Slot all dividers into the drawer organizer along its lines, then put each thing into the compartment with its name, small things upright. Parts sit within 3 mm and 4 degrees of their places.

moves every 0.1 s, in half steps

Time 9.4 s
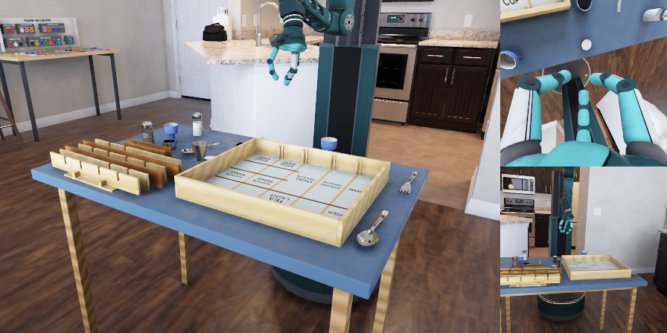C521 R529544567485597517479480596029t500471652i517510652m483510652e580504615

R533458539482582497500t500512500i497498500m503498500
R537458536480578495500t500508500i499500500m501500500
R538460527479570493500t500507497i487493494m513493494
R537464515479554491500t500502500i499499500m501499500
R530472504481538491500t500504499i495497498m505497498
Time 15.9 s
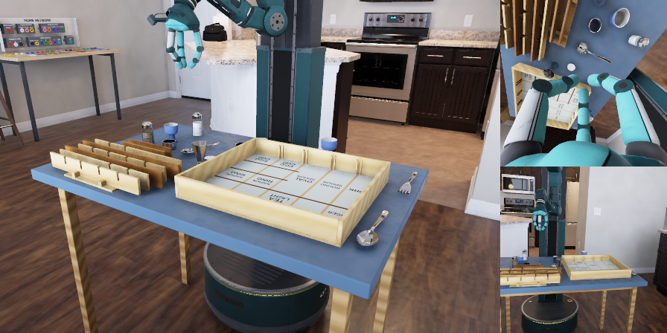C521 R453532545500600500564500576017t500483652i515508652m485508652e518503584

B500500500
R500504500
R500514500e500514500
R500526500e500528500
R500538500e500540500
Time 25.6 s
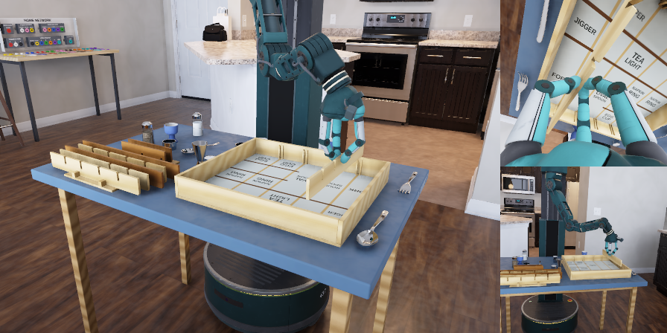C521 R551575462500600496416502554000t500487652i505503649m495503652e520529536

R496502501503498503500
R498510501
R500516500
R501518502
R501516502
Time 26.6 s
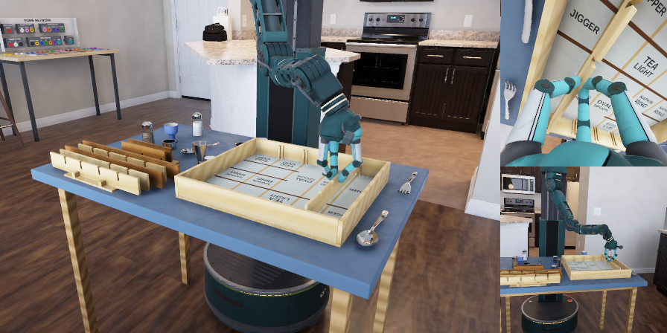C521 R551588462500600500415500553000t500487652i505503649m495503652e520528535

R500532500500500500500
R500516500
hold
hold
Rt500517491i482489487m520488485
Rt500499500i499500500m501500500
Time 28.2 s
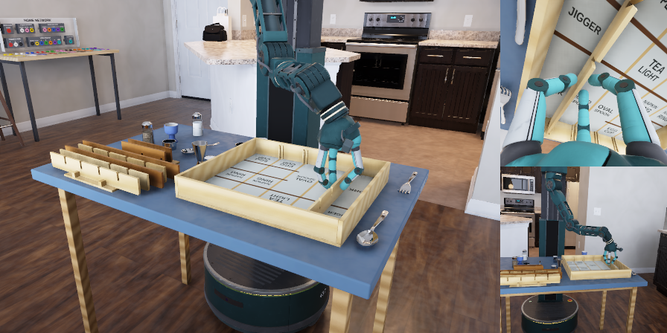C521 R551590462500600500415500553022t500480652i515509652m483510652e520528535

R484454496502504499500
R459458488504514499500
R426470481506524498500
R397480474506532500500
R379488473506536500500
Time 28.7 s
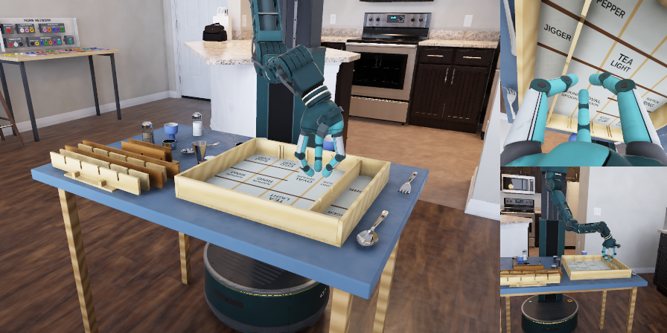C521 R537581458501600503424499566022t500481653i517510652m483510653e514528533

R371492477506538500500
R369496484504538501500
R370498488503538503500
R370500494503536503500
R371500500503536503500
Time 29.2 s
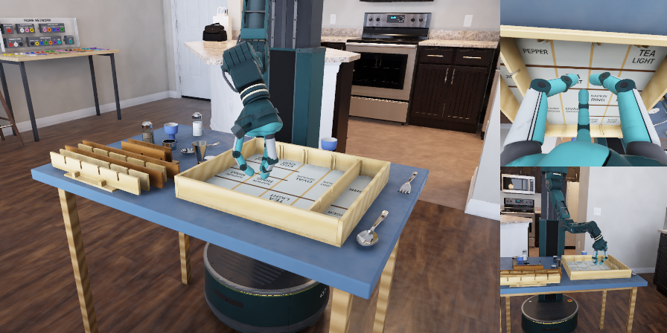C521 R502580454503600507451495587022t500481653i517510652m483510653e501526531

R371500506501536504500
R370500511501536504500
R370500519501536502500
R372500525501534502500
R374502533501534504500
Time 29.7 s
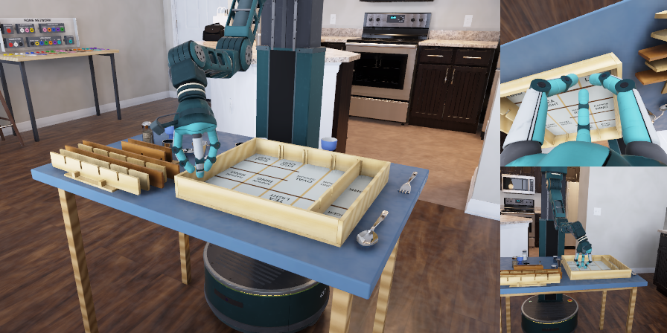C521 R468580458504600507482493598022t500481653i517510652m483510653e488524532

R375502536499536504500
R379504544499536504500
R381504549499534504500
R382502553499534504500
R383500557499534504500
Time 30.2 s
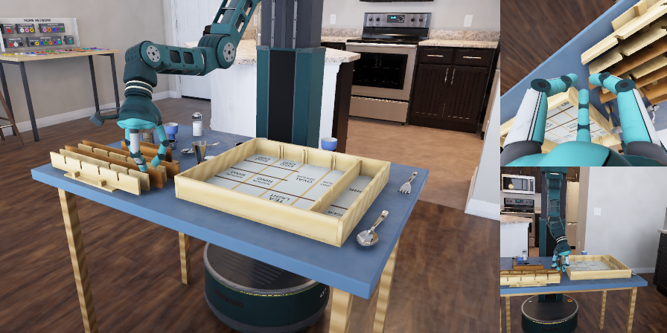C521 R435581470503600506515494599022t500481653i517510652m483510653e476523537

R384498561499534504500
R386498562497536505500
R390496561495536505500
R394496560495534504500
R412502551495528504500
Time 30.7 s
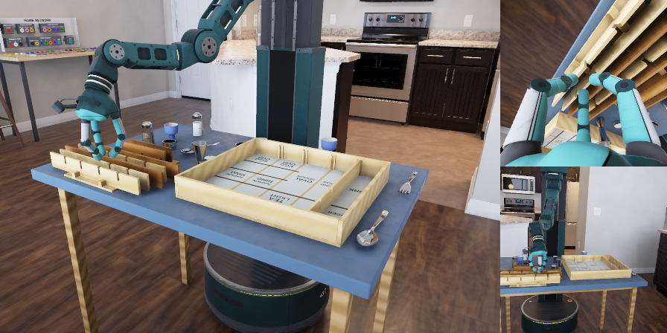C521 R406580486501600502546498589022t500481653i517510652m483510653e464519543

R438512540497520503500
R465514522499512502500
R486506508
hold
hold
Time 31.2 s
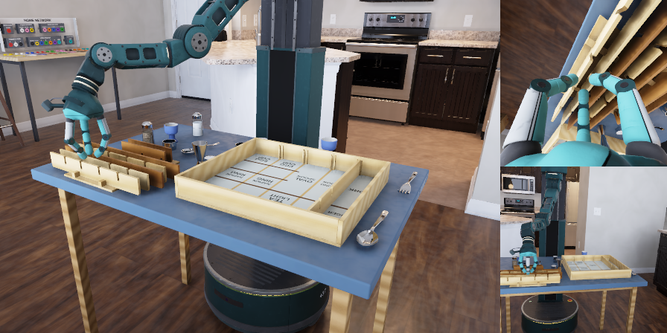C521 R396582492500600500555500584022t500481653i517510652m483510653e459517545

hold
R502514499t500502499i498499499m503499499
R502528499t500508497i491495496m509495496
R502532499t500502499i498499499m503499499
R502530499t500506497i492496496m508495496
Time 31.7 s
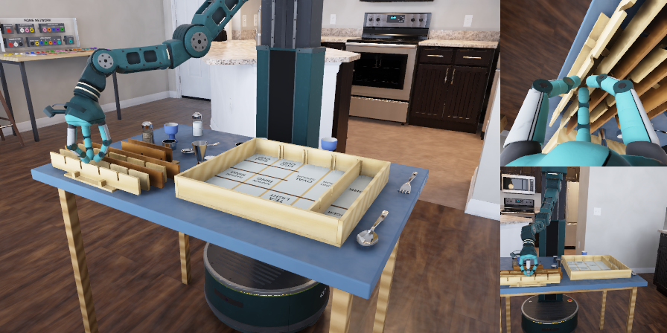C521 R397587492500600500555500584011t500486651i512507650m489507651e459516544

R502524499t500497501i503502502m497502502
R500518500t500497502
R500512500500502500500t500499501i502501501m499501501
R500504500t500505498i495497497m506497497
Rt500500501i501501501m498501501
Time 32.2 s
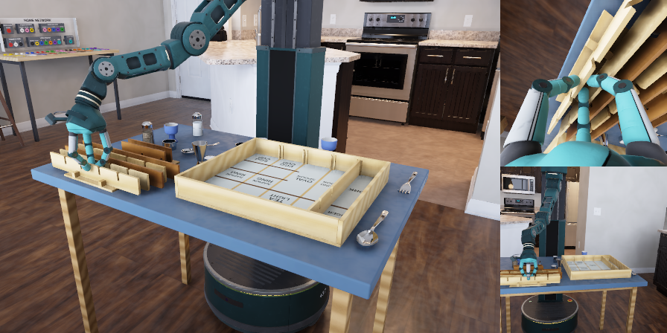C521 R397591492500600500555500583011t500485651i512507650m489506651e458515543

Rt500498501
Rt500497501m495503502
Rt500499500i498499501m503498501
Ri496498500
Ri496497500m505497500
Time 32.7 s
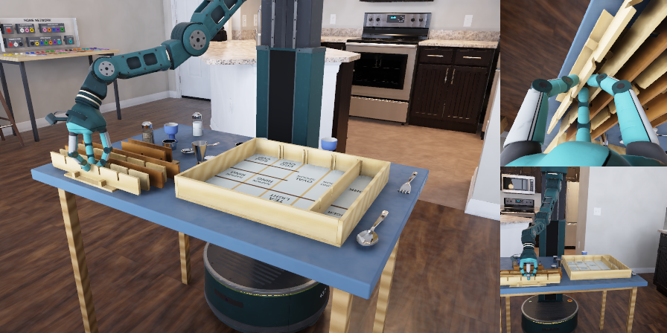C521 R397591492500600500555500583014t500483652i512507653m488507653e458515544

Ri495497500m506497499
Ri496497500m505497499
Ri495497500m505497500
Ri499499499m501499499
Rt500512494i486492490m514492490
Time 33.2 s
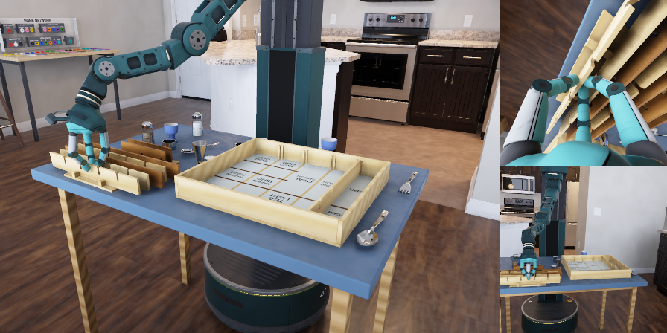C521 R397591492500600500555500583006t500483653i508504653m493504653e458515544

Rt500524487i472484476m528484476
Rt500531479i464479463m536479463
R500492500t500529480i465480465m535480464
R500476500t500529480
R500458500
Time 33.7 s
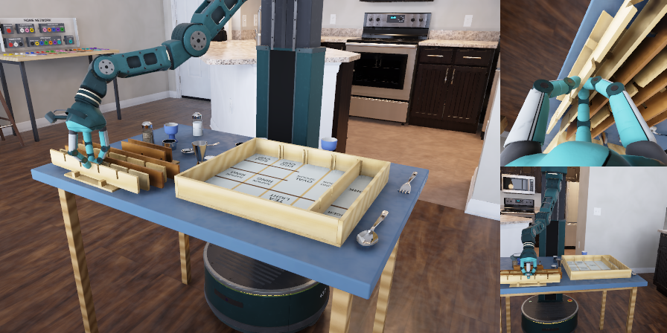C521 R397589492500600500555500583000t500487651i505503651m495503651e459516544

R500438500
R516436498500494500500
R545452490502482499500
R578474483506470498500
R604484478506460498500
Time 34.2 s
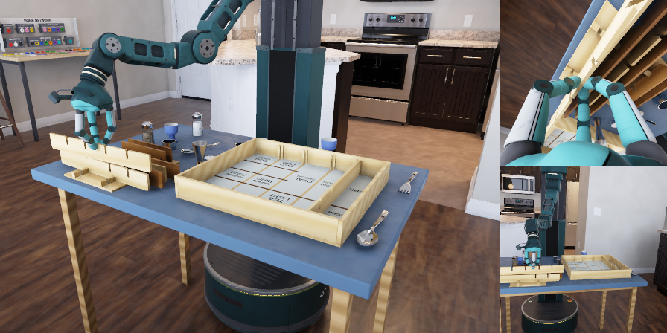C521 R406576490500600501545499589000t500487651i505503651m495503651e465522546

R622490477504452499500
R629492479504450499500
R628494483502452499500
R629496485502452499500
R629498485502452499500
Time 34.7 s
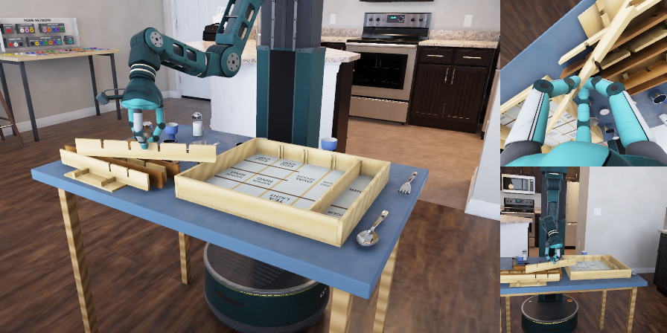C521 R439574485498600504503496600000t500487651i505503651m495503651e482531549

R629496487499450498500
R630496489499450498500
R628494492499452498500
R629494494498452499500
R628494498497452497500
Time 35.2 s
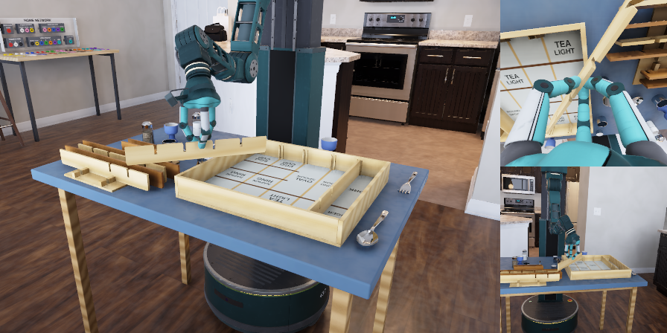C521 R473573482496600502459497591000t500487651i505503651m495503651e495536553

R629494500497452497500
R629494500497452497500
R627494500497452497500
R621492502496454495500
R601498503496462495500
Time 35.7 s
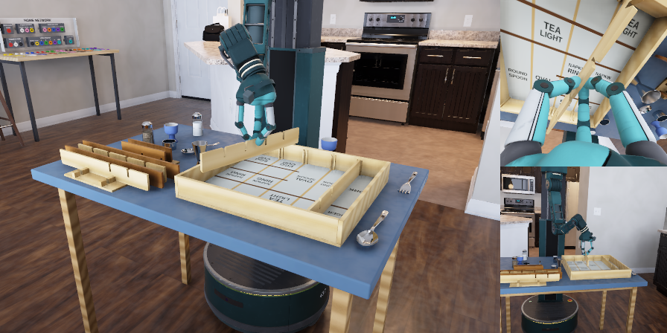C521 R507571482498600497424500565000t500487651i505503651m495503651e504538556

R573510503497474497500
R542518501497484497500
R516522500
R502518499
hold
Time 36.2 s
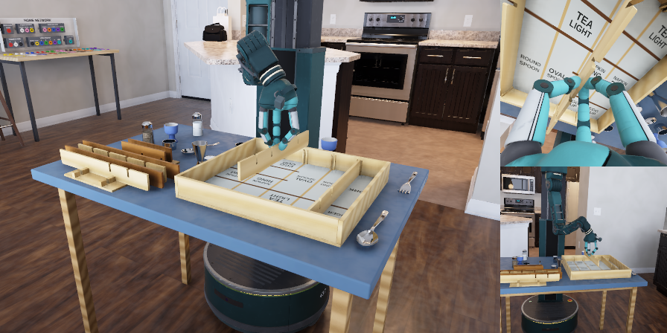C521 R517575483500600495416503553000t500487651i505503651m495503651e507539557

hold
hold
R501500502505500503500
R499502502508498506500
R500508500
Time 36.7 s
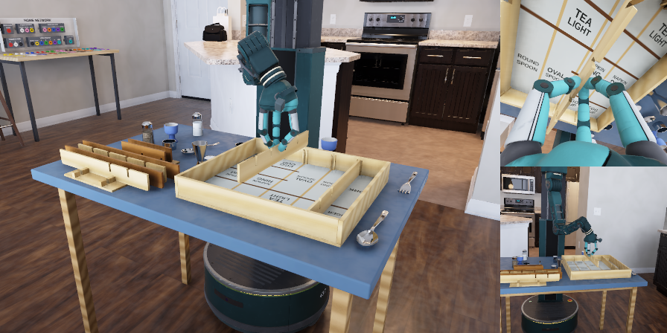C521 R517575483498600498415500553000t500487651i505503651m495503651e507538556

R500516500
R501518502
R501516502
R501520502504500499500
R500526500505500496500
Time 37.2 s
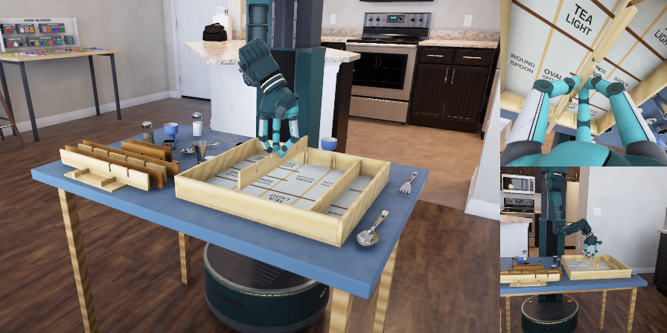C521 R517580483498600500415498553000t500487651i505503651m495503651e507538557

R499540498
R500552500502500499500
R500546500
R500532500
R500516500
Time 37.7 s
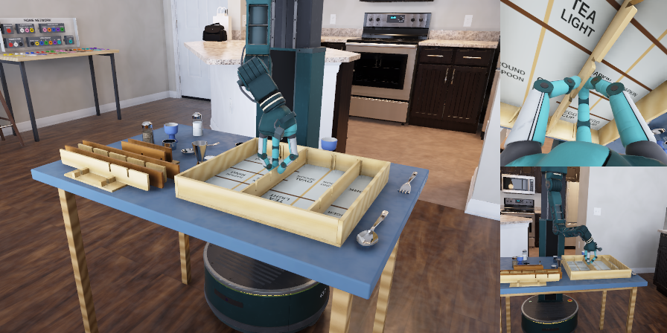C521 R517591483499600502415498553000t500487651i505503651m495503651e507538557

hold
hold
Rt500515492i480489485m520488485
Rt500499500i499500500m501500500
R501504502i501500500m499500500
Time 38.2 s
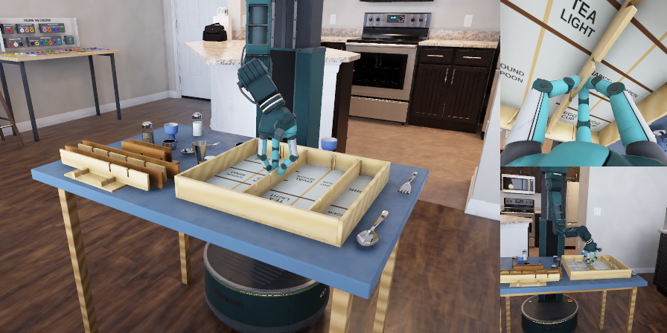C521 R517591483499600501415498553003t500485651i506504652m494504652e507538557

Rt500499500i501501500m499501500
Rt500499499i501501499m499501499
R500500500t500498499i501501499m499501499
Rt500494500i508505500m491505500
Rt500494501i510506500m489506500
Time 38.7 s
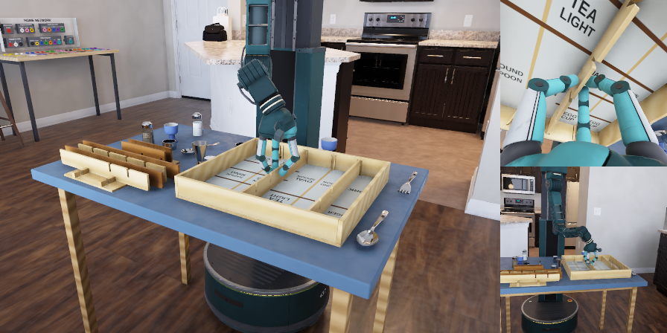C521 R517592483499600502415498553015t500480651i512507651m488507651e507539557

Rt500496501i508504501m492505501
Rt500500501i503502501m497502501
Rt500503501
hold
hold
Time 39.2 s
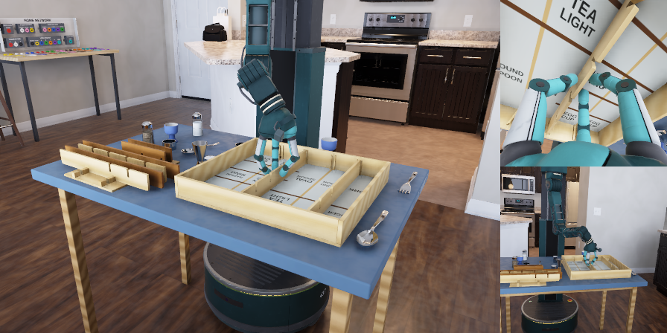C521 R517592483499600502415498553023t500480652i517510652m483510652e507539557

hold
R500488500
R500464500
R484450500500508500500
R452454501502522499500
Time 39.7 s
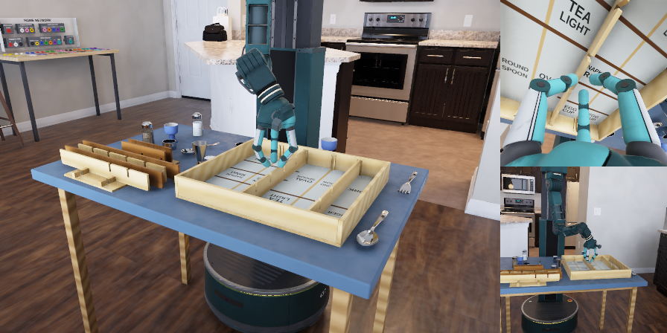C521 R515584483499600502417498556022t500481652i517510652m483510652e507538557

R416466502506536498500
R385478505506548500500
R370488509507556502500
R365496514505558503500
R367500520505556503500
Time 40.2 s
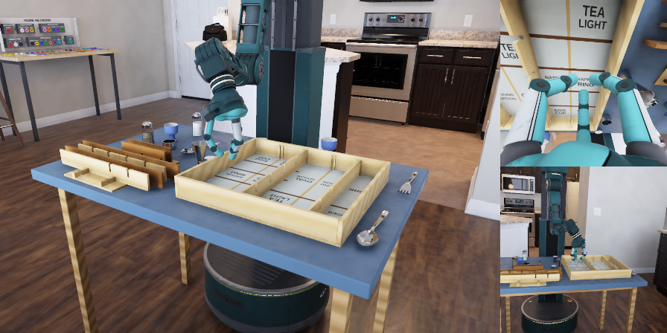C521 R483580486501600506452495587022t500481652i517510652m483510652e500538556

R368502524503556503500
R367502528501556504500
R368502532501554504500
R369502538501554504500
R370502542500554506500
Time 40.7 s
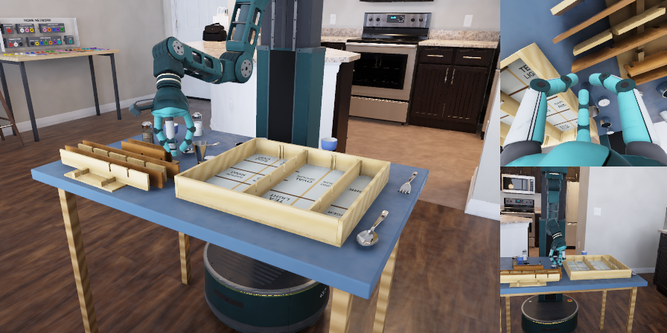C521 R448580495503600507501493600022t500481652i517510652m483510652e490536557

R373500545498552507500
R374500547497552505500
R377498550495552505500
R385498550495548505500
R404504543495540505500
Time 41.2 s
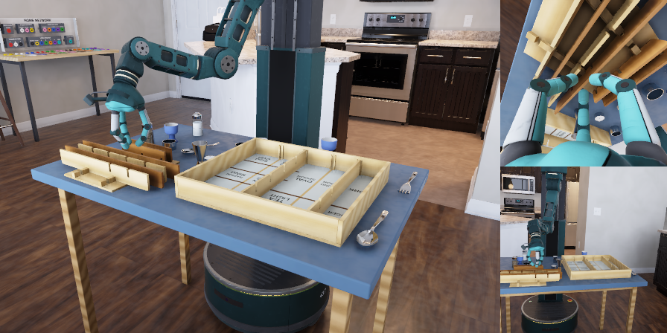C521 R416580507502600502545498589022t500481652i517510652m483510652e478533558

R431512529497530505500
R461514517499518502500
R485508506499506502500
hold
hold
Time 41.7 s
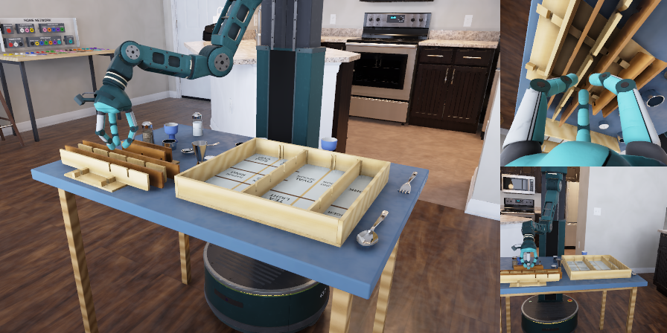C521 R409582511500600500555500584022t500481652i517510652m483510652e475532559

hold
hold
R500512500t500502500i498499500m502499500
R500526500t500504498i496498498m504498498
R502532499t500512495i486492493m514492493
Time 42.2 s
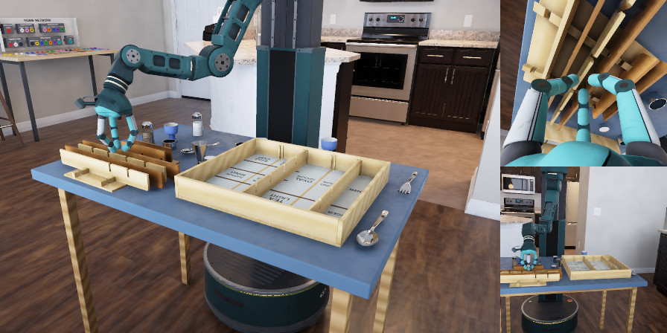C521 R409586511500600500555500584016t500484651i514508651m486508651e475532559

R502530499t500502499i498499499m502499499
R500524500t500506498i492495496m509495496
R500520500t500494503i506504504m494504504
R501514502m495503503
Rt500500501i501501501m499501501
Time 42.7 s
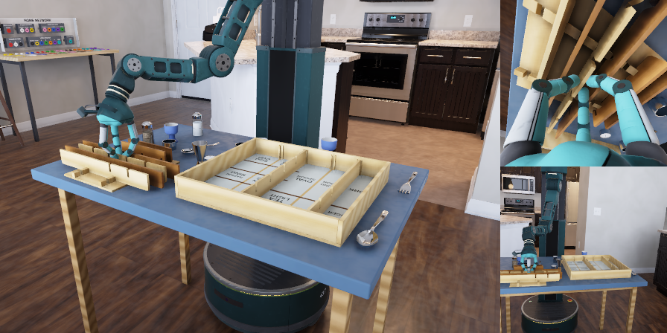C521 R409591511500600500555500584014t500484652i513507651m488507651e475532559

Rt500506498i494497497m506497497
Rt500499500i502501501m498501501
Rt500497501m496503502
Rt500497501i506503503m494503503
Ri503501501m497502501
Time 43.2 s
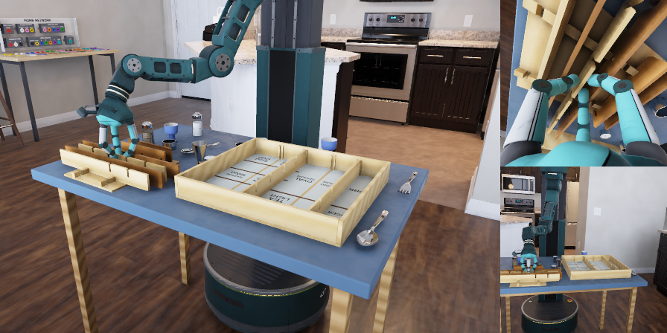C521 R409591511500600500555500584018t500483652i515508653m485508653e475532560

Rm499500500
Rt500501500
R500498500i499500500
hold
hold
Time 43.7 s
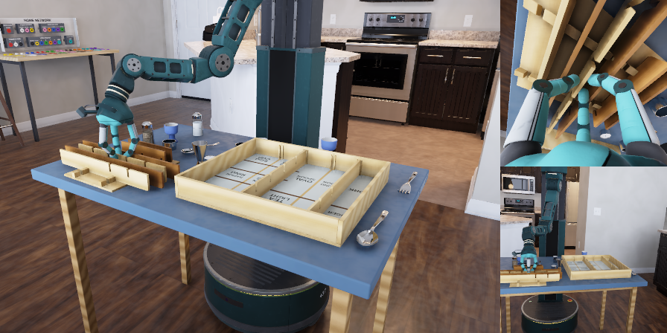C521 R409591511500600500555500584017t500484652i515508653m485509652e475532560

Rt500505500i496497500m504498500
hold
Rt500505500i495497500m504498500
Rt500500499i495497500m502499500
Ri494497499m500500499
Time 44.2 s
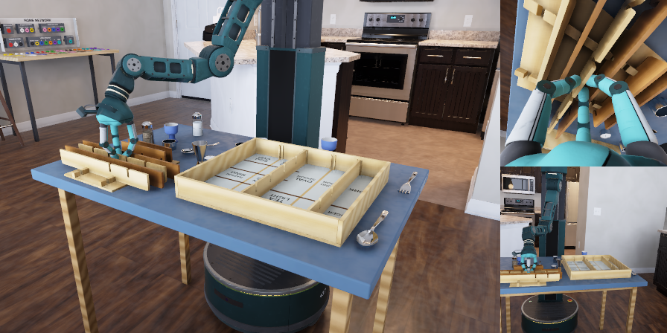C521 R409591511500600500555500584010t500486653i510506654m488507653e475532560

Rt500500499i494496499m499500500
Rt500507497i492495495m507496496
Rt500520490i478487484m522487486
Rt500530481i467481469m533481472
Rt500533476i465480465m531482471
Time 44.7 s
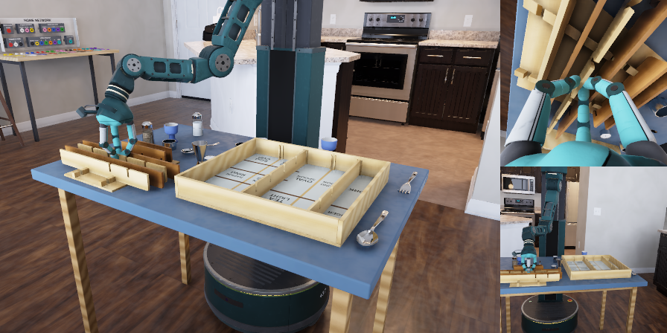C521 R409591511500600500555500584001t500487652i505503651m494503649e475532560

R500490500t500533477i465480464m531482469
R500470500i466480465m531482470
R500450500t500532478
R502436499
R519440493500492500500
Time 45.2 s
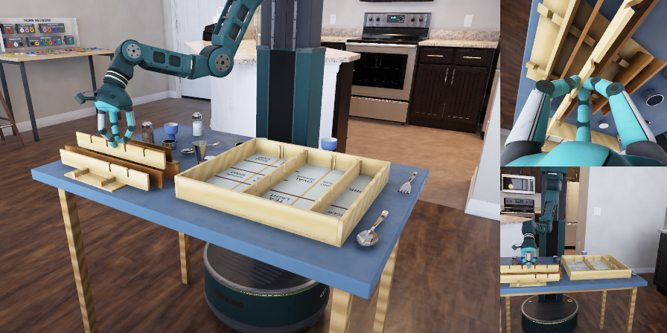C521 R410580510500600500554500584000t500487652i505503651m495503649e475532559

R549458480502478499500
R581476469502462499500
R603484459502450499500
R617488457502444499500
R621490458502442499500
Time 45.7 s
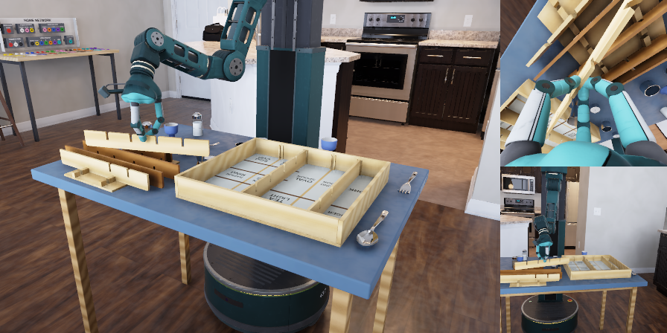C521 R434574501499600501517499599000t500487652i505503651m495503649e484535559

R624490462500442500500
R624492468498440501500
R626494476500438500500
R628494483499436498500
R630492489499434498500
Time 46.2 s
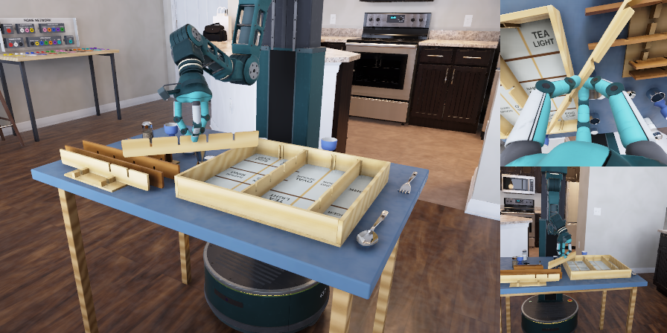C521 R467572495497600500461499592000t500487652i505503651m495503649e495538561

R628492492498432499500
R625494495497434497500
R619494496497438497500
R599500500497448497500
R568512500499462496500
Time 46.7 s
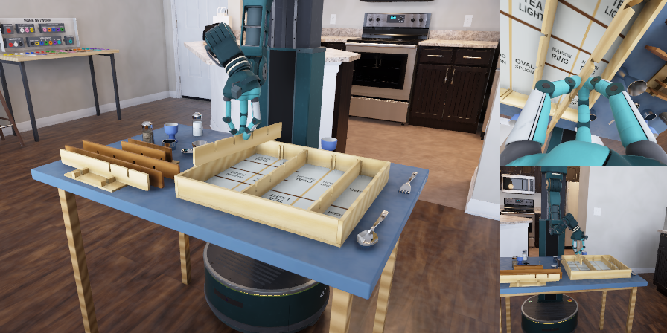C521 R497571494499600496419501559000t500487652i505503651m495503649e503540563

R537520500499478496500
R515522500
R504518499
hold
hold
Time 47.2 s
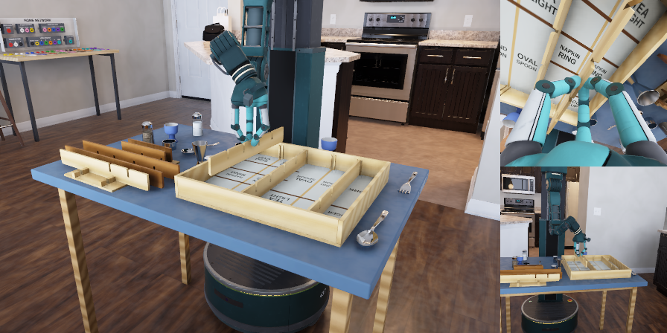C521 R500575494500600496416502554000t500487652i505503651m495503649e504540564

hold
R498498501502500501500
R498500499
R498510499
R498518501
R501518504
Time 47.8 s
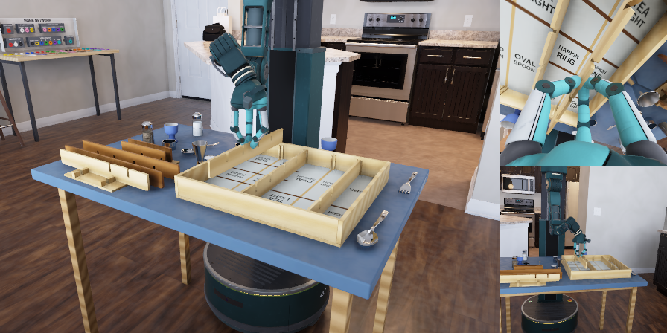C521 R500577493500600497416501554000t500487652i505503651m495503649e504540564

R503514503
R501518502504500499500
R499526498506500498500
R499542498
R500552500
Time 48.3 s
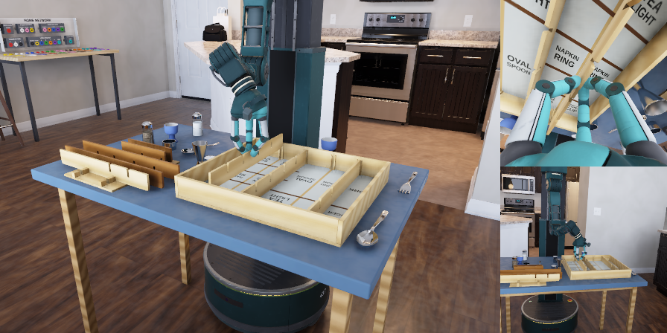C521 R500584493500600500416500554000t500487652i505503651m495503649e504540565

R499546502
R498532501500500500500
R500518500
hold
R500504500
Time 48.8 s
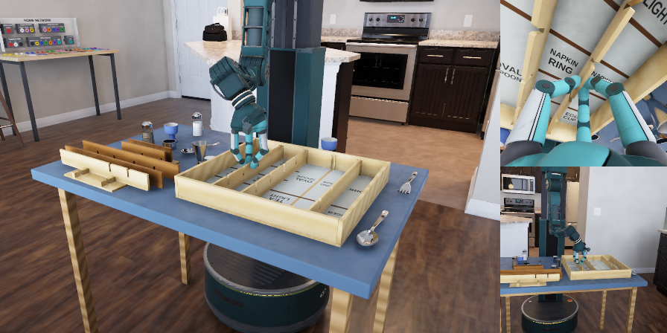C521 R500591494501600500416500554000t500487652i505503651m495503649e504540565

hold
Rt500525484i473484475m525486479
Rt500509495i490494493m509495494
Rt500499500i501500500m499500500
Rt500499500
Rt500499500i501501500m499501500
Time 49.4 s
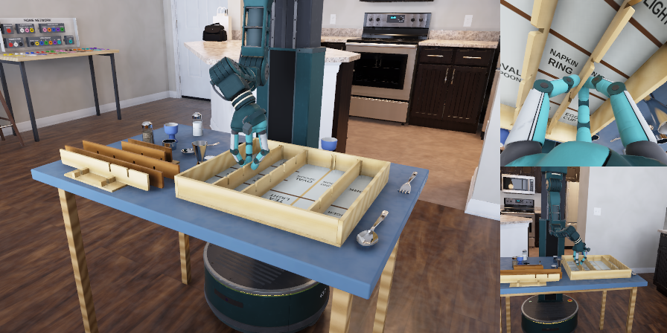C521 R500591494501600500416500554005t500484653i507504652m493504650e504540566

Rt500499500i501501500m499501500
Rt500495499i506503499m495503500
Rt500495500i510506500m493504502
Rm493504503
Rt500501500i505503501m495503502
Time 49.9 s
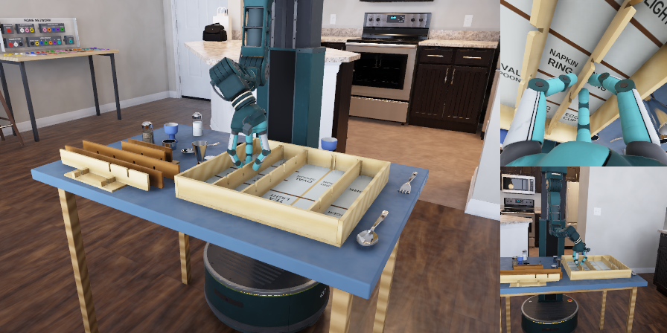C521 R500591494500600500416500554021t500479653i516509652m486508652e504540566

R500496500
R500476500
R496456499
R476452494502504499500
R449462489502508499500
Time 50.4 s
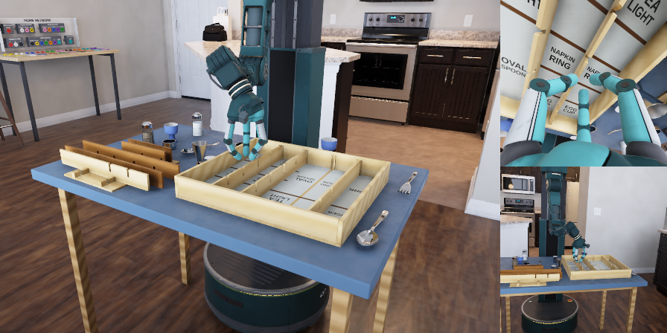C521 R497583493501600501417500555022t500481652i517510652m484509652e503540564

R415474486502514501500
R390482485502520506500
R378490488502524508500
R375496491502526508500
R374500493502524508500
